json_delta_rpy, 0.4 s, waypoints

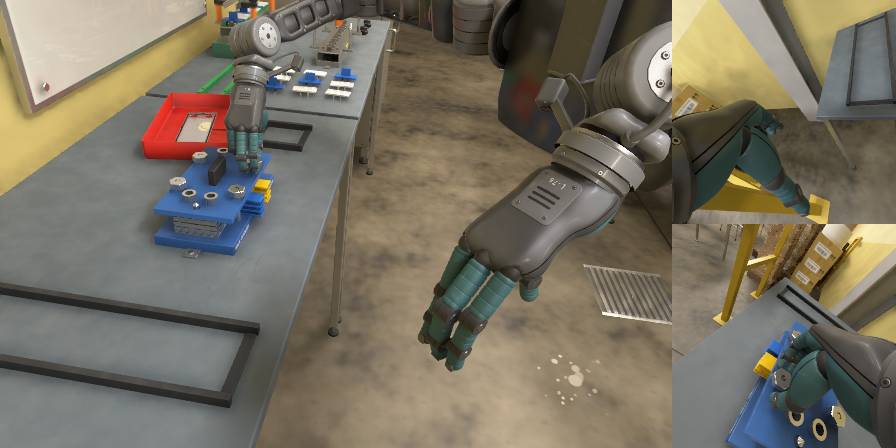R 446 -368 87, -1 1 -100, 63 77 0, 35, tips 15 22 124, 24 71 125, 7 71 125, -10 40 66. L 496 235 229, 0 0 -100, -100 0 0, 96, tips 15 12 123, 21 -106 124, 4 -106 125, -12 -107 122. Base. Camera 792 433 533, -46 -69 -56, -85 53 5

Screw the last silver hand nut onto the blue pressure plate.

{"right": {"position": {"x": 0.1, "y": 0.7, "z": 0.6}, "rotation": {"roll": 0.2, "pitch": -0.7, "yaw": 46.4}, "grip": 0.31, "thumb": {"thumb_x": 0.0, "thumb_y": 4.0, "thumb_z": 0.0}, "index": {"index_x": 0.0, "index_y": -4.0, "index_z": 0.0}, "middle": {"middle_x": 0.0, "middle_y": -5.0, "middle_z": 0.0}, "ring": {"ring_x": 0.0, "ring_y": 0.0, "ring_z": 0.1}}, "left": {"position": {"x": 0.2, "y": 0.0, "z": 0.1}}, "base": {"forward": -0.1, "left": 0.1, "turn_left": 0.0}}
